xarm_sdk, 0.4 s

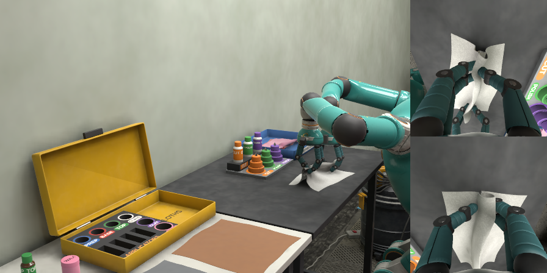R 329 153 17, -5 1 -100, -100 0 5, 5, tips 0 -10 144, 12 12 146, -12 13 146. L 344 326 57, 1 1 -100, 100 0 1, 0, tips 0 6 144, 12 -7 146, -12 -7 145. Base. Camera -273 1893 597, 54 -81 -24, -83 -55 -3
right.set_servo_cartesian([329.4, 153.1, 16.8, 177.1, 0.3, -90.1])
right.set_gripper_position(36)
right.move_thumb(0.0, -10.1, 144.3)
right.move_index(11.5, 12.3, 146.2)
right.move_middle(-11.5, 12.6, 146.2)
left.set_servo_cartesian([344.2, 325.8, 56.8, 179.3, -0.3, 89.9])
left.set_gripper_position(0)
left.move_thumb(0.0, 6.1, 143.7)
left.move_index(11.5, -6.9, 145.6)
left.move_middle(-11.5, -7.1, 144.8)
base.move(0.0, 0.0, 0.0)

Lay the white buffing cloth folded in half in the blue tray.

right.set_servo_cartesian([334.6, 152.7, 15.7, 177.2, 0.3, -90.1])
right.set_gripper_position(185)
right.move_thumb(0.0, -26.0, 145.6)
right.move_index(11.5, 20.1, 146.7)
right.move_middle(-11.5, 19.4, 146.3)
left.set_servo_cartesian([344.4, 326.0, 56.6, 179.3, -0.3, 89.9])
left.move_thumb(0.0, -0.8, 140.6)
left.move_index(11.5, 0.1, 142.6)
left.move_middle(-11.5, -3.7, 143.2)
base.move(0.0, -0.1, 0.0)
